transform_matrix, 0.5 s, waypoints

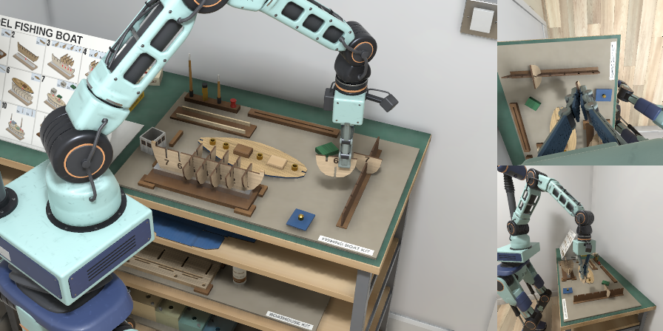R 514 -261 955, 2 -1 -100, -87 -49 -1, 3. Camera -630 -931 2017, 60 49 -64, 64 -77 0
matrix: 0.487 -0.873 0.016 0.514 -0.873 -0.487 -0.009 -0.261 0.016 -0.009 -1.000 0.955; gripper: 0.003

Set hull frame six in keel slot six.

matrix: 0.881 -0.473 0.005 0.453 -0.473 -0.881 -0.004 -0.112 0.006 0.001 -1.000 0.978; gripper: 0.000
